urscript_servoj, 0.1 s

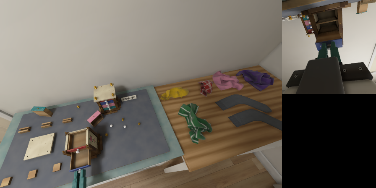R joints -122 60 121 66 -15 53 140, 589 421 109, 100 0 0, 0 100 -1, 13. Torso joints 597. Base. Camera 514 176 680, 58 -15 -80, -26 -97 0
servoj([-2.1217, 1.0398, 2.1081, 1.1500, -0.2662, 0.9168, 2.4404])
rq_move(220)
set_torso([0.597])
set_base([0.000, 0.000, 0.0000])

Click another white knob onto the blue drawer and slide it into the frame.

servoj([-2.1065, 1.0350, 2.1083, 1.1422, -0.2865, 0.9071, 2.4557])
rq_move(254)
